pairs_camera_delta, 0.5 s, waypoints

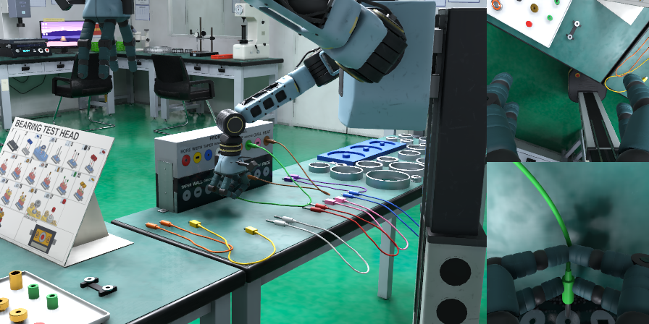R -37 107 1716, -2 97 25, -64 18 -75, 0, tips 19 -4 108, 19 6 108, -19 11 107, -19 -11 107. L -237 -168 1085, 0 97 24, 20 -23 95, 112, tips 19 66 131, 19 -66 131, -19 -66 131, -19 66 131. Base. Camera 538, 0 -97 -24

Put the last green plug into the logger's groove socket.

R: position x=-6 y=-3 z=+5 rotation rx=-0.5 ry=+0.6 rz=-0.4 thumb thumb_x=+0 thumb_y=+11 thumb_z=-9 index index_x=+0 index_y=-16 index_z=-16 middle middle_x=+0 middle_y=-16 middle_z=-13 ring ring_x=+0 ring_y=+16 ring_z=-13 | L: position x=+0 y=+0 z=+0 | base forward=+0 left=+0 turn_left=+0.0
